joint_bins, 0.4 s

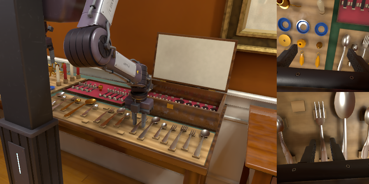R joints -46 9 5 112 -17 -58 19, 215 -262 28, 12 0 -99, -1 -100 0, 30. L joints -27 -4 18 131 37 -97 -52, 295 362 205, 14 5 -99, 3 -100 -5, 110. Torso joints 918. Base. Camera -560 -612 495, 85 40 -36, 44 -90 5

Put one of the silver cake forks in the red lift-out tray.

128 128 128 128 128 128 128 19 128 128 128 128 128 128 128 255 128 128 128 128
